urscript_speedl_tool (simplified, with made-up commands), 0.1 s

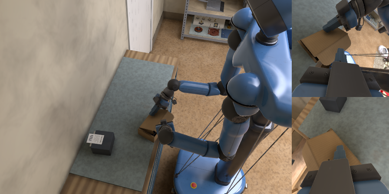R 42 1225 849, -57 70 -43, -46 17 87, 0. L 114 1167 743, 7 65 75, 96 -24 12, 0. Base. Camera 1336, 0 78 62, 100 0 0

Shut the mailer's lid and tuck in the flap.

right: speedl(in_tool([0.005, 0.003, -0.007, 0.06, -0.08, 0.12]), a=5)
right: rq_move(255)
left: speedl(in_tool([0.028, 0.038, 0.064, 0.05, -0.34, 0.81]), a=5)
left: rq_move(255)
set_base([0.000, 0.000, 0.00])
